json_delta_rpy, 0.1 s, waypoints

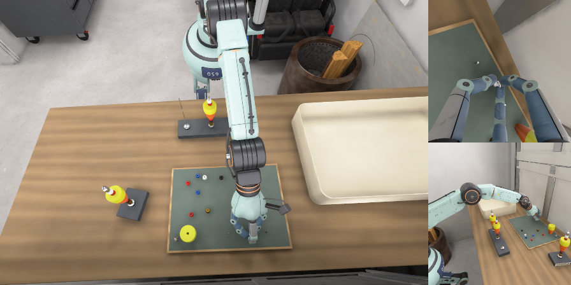R 803 55 47, 64 4 -77, 44 -84 32, 10, tips 0 -15 147, 9 5 146, -11 8 147. Base. Camera 842 -24 689, -46 -1 -89, 5 100 -4

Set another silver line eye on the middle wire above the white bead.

{"arm": {"position": {"x": -19.0, "y": -3.2, "z": 16.6}, "rotation": {"roll": -0.2, "pitch": 1.0, "yaw": -0.3}, "grip": 0.04, "thumb": {"thumb_x": 0.0, "thumb_y": 2.1, "thumb_z": -0.8}, "index": {"index_x": -0.3, "index_y": 0.0, "index_z": -0.1}, "middle": {"middle_x": 2.2, "middle_y": -2.6, "middle_z": -1.1}}, "base": {"forward": -0.5, "left": 0.4, "turn_left": 0.0}}
